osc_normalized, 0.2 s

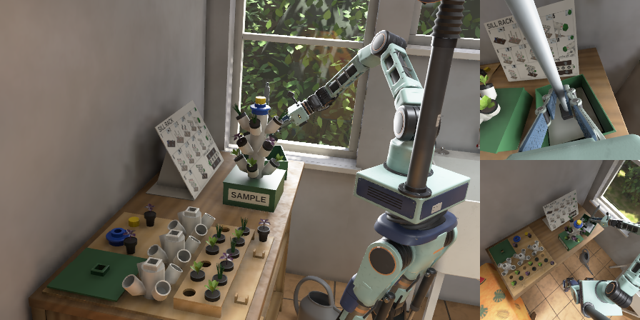R 693 -9 173, 51 62 -59, 78 -63 0, 20. Base. Camera -713 1295 790, 72 -60 -36, -62 -78 5

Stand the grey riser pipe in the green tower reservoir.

[0.005, 0.003, 0.000, 0.000, 0.000, 0.000, 0.36, 0.000, 0.000, 0.000]
